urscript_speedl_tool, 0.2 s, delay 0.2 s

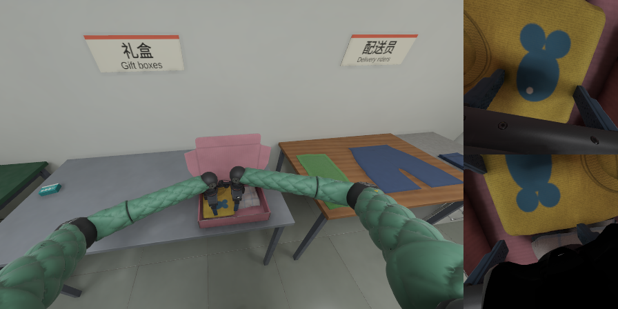R 14 759 526, -9 100 -1, -13 0 99, 100. L -95 781 513, 8 100 1, 13 0 -99, 100. Base. Camera 819, 0 63 78, 100 0 0

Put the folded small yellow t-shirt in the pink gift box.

speedl(in_tool([-0.002, -0.001, 0.000, 0.00, 0.00, 0.00]), a=5) # right
rq_move(24) # right
speedl(in_tool([-0.002, 0.002, 0.028, 0.00, 0.00, 0.00]), a=5) # left
rq_move(24) # left
set_base([0.000, 0.000, 0.00])
